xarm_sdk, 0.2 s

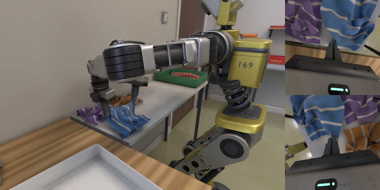R 381 178 82, 0 23 -97, 100 0 0, 2. L 384 358 69, 0 -14 -99, -100 0 0, 2. Base. Camera -150 805 413, 57 -75 -35, -79 -61 1
right.set_servo_cartesian([380.7, 177.7, 81.8, 179.8, -13.6, 89.9])
right.set_gripper_position(17)
left.set_servo_cartesian([384.5, 358.3, 69.1, -179.9, -8.3, -90.1])
left.set_gripper_position(18)
base.move(0.0, 0.0, 0.0)

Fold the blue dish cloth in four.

right.set_servo_cartesian([379.5, 161.3, 108.9, 180.0, -11.1, 91.4])
right.set_gripper_position(0)
left.set_servo_cartesian([376.8, 350.1, 102.1, -180.0, -9.3, -89.0])
left.set_gripper_position(0)
